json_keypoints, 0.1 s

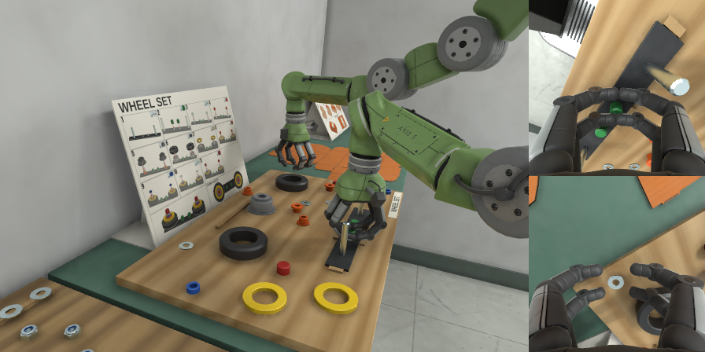R 571 -436 41, -4 -6 -100, -86 51 0, 33, tips 18 -25 131, 18 25 131, -18 25 131, -18 -25 131. L 321 -69 34, 2 -2 -100, 87 49 1, 0, tips 18 8 130, 18 -4 131, -18 -7 126, -18 6 126. Base. Camera 246 611 387, 36 -87 -33, -92 -39 4
{"right": {"points": [575.2, -429.2, 161.2, 593.9, -449.7, 41.4, 548.0, -422.2, 41.5], "thumb": [18.5, -24.9, 130.7], "index": [18.4, 24.6, 130.8], "middle": [-18.4, 24.5, 131.0], "ring": [-18.4, -24.5, 131.0]}, "left": {"points": [319.0, -65.8, 153.8, 330.1, -63.7, 33.9, 312.7, -73.5, 33.8], "thumb": [18.4, 8.4, 130.2], "index": [18.4, -4.4, 130.6], "middle": [-18.4, -6.9, 125.7], "ring": [-18.4, 6.2, 125.9]}, "base": [0.0, 0.0, 0.000]}

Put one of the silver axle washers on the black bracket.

{"right": {"points": [580.5, -431.0, 146.9, 599.0, -451.4, 27.1, 553.1, -423.9, 27.2], "thumb": [18.5, -25.2, 131.4], "index": [18.4, 24.9, 131.1], "middle": [-18.4, 23.9, 130.9], "ring": [-18.4, -23.9, 130.7]}, "left": {"points": [320.3, -67.4, 156.2, 329.0, -62.1, 36.2, 311.5, -71.9, 36.2], "thumb": [18.4, 7.0, 129.4], "index": [18.4, -2.4, 128.6], "middle": [-18.4, -3.2, 128.7], "ring": [-18.4, 2.9, 128.7]}, "base": [0.1, 0.1, 0.000]}
